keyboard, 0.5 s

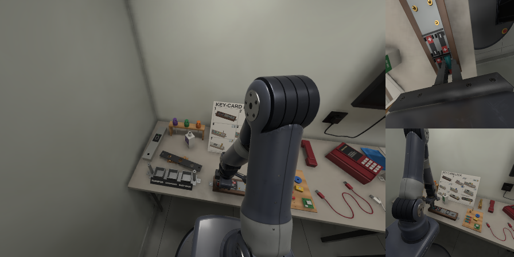R 145 717 289, 0 100 0, -16 0 -99, 12. Base. Camera 768, 0 73 68, 100 0 0

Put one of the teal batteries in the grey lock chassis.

> f12 s1 x12
